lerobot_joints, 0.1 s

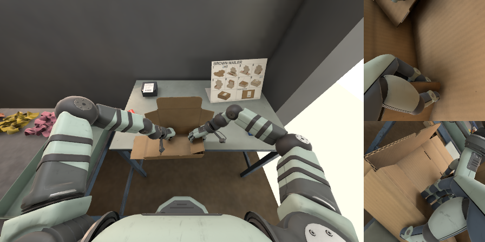R joints 70 38 103 88 63 -10 -136, 468 -90 840, 1 0 -100, -5 100 0, 55, tips 13 8 105, 18 74 105, 3 77 105, -10 72 102. L joints 103 19 38 100 16 19 -78, 508 84 798, 16 23 -96, -55 83 10, 0, tips 14 -31 104, 17 -42 104, 3 -38 104, -10 -35 101. Torso joints 738. Base. Head 0 52. Camera 127 2 1464, 61 0 -79, 0 -100 0
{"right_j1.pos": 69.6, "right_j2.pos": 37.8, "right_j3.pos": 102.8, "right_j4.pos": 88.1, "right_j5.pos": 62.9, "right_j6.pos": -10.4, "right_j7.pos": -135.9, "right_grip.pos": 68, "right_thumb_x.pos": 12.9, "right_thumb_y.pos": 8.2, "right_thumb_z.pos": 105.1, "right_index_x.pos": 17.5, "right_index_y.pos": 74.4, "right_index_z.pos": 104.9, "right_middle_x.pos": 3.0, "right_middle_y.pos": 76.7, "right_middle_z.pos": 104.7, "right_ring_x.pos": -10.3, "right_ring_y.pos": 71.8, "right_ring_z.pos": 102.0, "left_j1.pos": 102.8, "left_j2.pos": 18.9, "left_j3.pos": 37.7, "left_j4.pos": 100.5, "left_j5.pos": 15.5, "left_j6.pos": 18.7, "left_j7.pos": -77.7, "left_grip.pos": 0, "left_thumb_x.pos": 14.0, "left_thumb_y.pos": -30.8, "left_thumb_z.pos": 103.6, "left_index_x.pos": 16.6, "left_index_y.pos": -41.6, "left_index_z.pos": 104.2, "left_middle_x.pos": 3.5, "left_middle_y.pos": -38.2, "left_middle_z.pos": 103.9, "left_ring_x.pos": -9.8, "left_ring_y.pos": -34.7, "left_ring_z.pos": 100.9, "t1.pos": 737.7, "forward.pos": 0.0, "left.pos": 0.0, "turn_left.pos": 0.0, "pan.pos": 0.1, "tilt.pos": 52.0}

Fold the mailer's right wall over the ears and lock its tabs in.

{"right_j1.pos": 69.0, "right_j2.pos": 38.1, "right_j3.pos": 101.9, "right_j4.pos": 87.1, "right_j5.pos": 63.0, "right_j6.pos": -10.0, "right_j7.pos": -136.7, "right_grip.pos": 50, "right_thumb_x.pos": 12.8, "right_thumb_y.pos": 9.6, "right_thumb_z.pos": 105.1, "right_index_x.pos": 17.5, "right_index_y.pos": 67.2, "right_index_z.pos": 105.9, "right_middle_x.pos": 3.0, "right_middle_y.pos": 74.0, "right_middle_z.pos": 104.9, "right_ring_x.pos": -10.3, "right_ring_y.pos": 70.8, "right_ring_z.pos": 102.0, "left_j1.pos": 102.7, "left_j2.pos": 18.7, "left_j3.pos": 37.7, "left_j4.pos": 100.1, "left_j5.pos": 15.7, "left_j6.pos": 18.5, "left_j7.pos": -77.5, "left_grip.pos": 0, "left_thumb_x.pos": 16.7, "left_thumb_y.pos": -57.9, "left_thumb_z.pos": 89.8, "left_index_x.pos": 16.1, "left_index_y.pos": -26.6, "left_index_z.pos": 96.0, "left_middle_x.pos": 4.5, "left_middle_y.pos": -29.9, "left_middle_z.pos": 98.3, "left_ring_x.pos": -8.9, "left_ring_y.pos": -31.9, "left_ring_z.pos": 99.4, "t1.pos": 736.9, "forward.pos": 0.1, "left.pos": -0.2, "turn_left.pos": 0.0, "pan.pos": 0.0, "tilt.pos": 52.0}
